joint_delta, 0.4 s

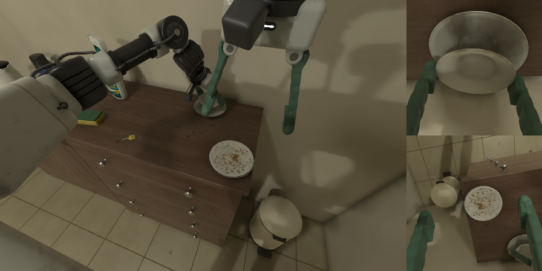R joints 167 -2 -100 93 -74 49 -173, 433 32 1256, 0 0 -100, 0 100 0, 124. L joints 106 25 -65 66 -73 -26 99, 804 204 1012, 47 -17 -87, 34 94 0, 106. Torso joints 455. Camera 194 27 1446, 65 23 -73, 33 -94 0

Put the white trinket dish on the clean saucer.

R500499500499500500500500 L485503498502518496490490
